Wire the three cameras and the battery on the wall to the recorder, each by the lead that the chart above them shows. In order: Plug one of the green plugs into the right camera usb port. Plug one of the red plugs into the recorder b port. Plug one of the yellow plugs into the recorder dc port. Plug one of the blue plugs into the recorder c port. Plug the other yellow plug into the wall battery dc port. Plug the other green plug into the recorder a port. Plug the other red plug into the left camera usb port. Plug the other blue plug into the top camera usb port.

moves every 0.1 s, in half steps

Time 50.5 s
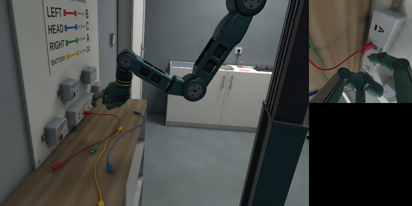C519 R455586476439567542449426544040t500529607i524514652m476514652e542557462

R525498487496538501500
R525500487495538503500
R525500487496538501500
R525502487494538500500
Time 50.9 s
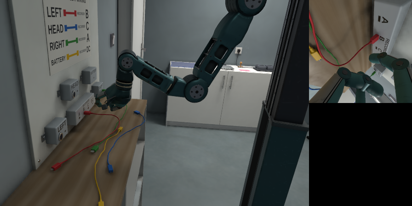C519 R460586474450568554461427557040t500529607i524514652m476514652e543557460

R523502488494538500500
R523506488496536499500
R523508488496536499500
R523510488494538498500
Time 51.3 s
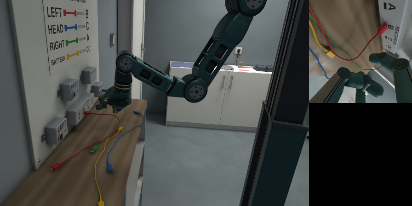C519 R466587471468571563480430568040t500529607i524514652m476514652e542557457

R521512488495538496500
R518514491497538497500
R517518493497538495500
R514522494497538495500
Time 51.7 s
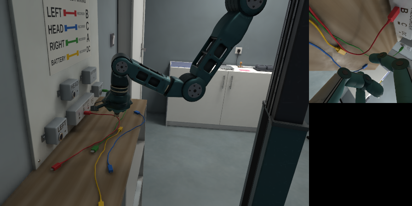C519 R471590469488573567498432573040t500529607i524514652m476514652e539555456

R511524493497536495500
R506526495497536495500
R503528497500536494500
R500530500500528494500
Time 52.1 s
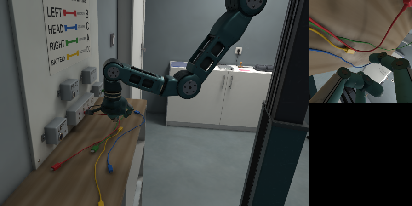C519 R473595468509574567514432572040t500529607i524514652m476514652e534552455

R500528500500516494500
R502518501499506496500
R500506500
hold
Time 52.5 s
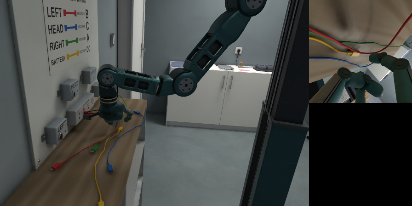C519 R473599468516573566517432571040t500529607i524514652m476514652e531550455

hold
R518504516
R537508530
R542516539
